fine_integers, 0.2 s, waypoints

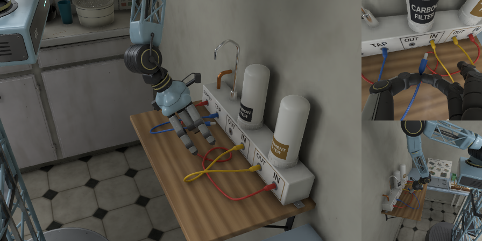R 560 29 973, 55 -11 -83, -11 -99 5, 0, tips 0 -13 158, 30 94 176, 0 7 163, -30 94 177. Camera 329 -821 1649, 16 78 -60, 98 -20 0
56013,2899,97277,29255,-1398,8820,0,0,-1331,15847,3034,9447,17627,0,682,16265,-3034,9412,17653

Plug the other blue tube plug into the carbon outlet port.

58948,3156,95143,29183,2253,6803,0,0,1094,13977,3034,9409,17643,0,-3204,12538,-3034,9520,17630
